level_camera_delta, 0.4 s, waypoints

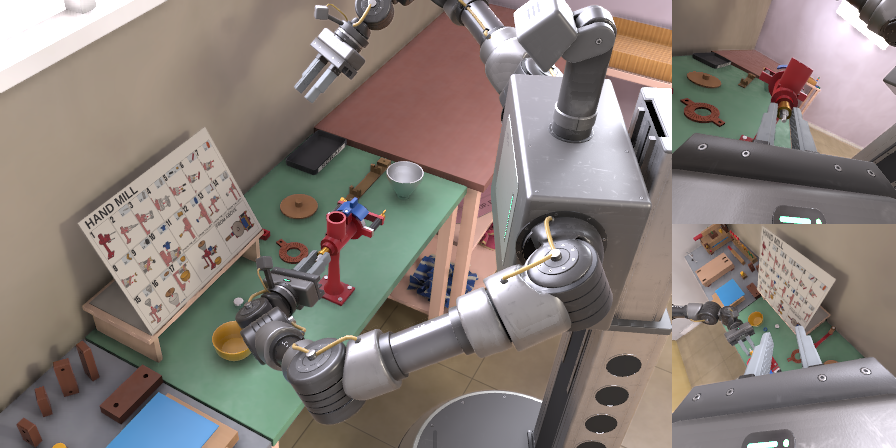R -57 796 1332, -65 66 -39, -52 0 86, 32. L -32 1079 1144, 52 0 86, 83 -26 -50, 19. Base. Camera 1908, 0 65 76, 100 0 0

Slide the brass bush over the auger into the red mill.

R500500500 L505500510500500500490 B500500500
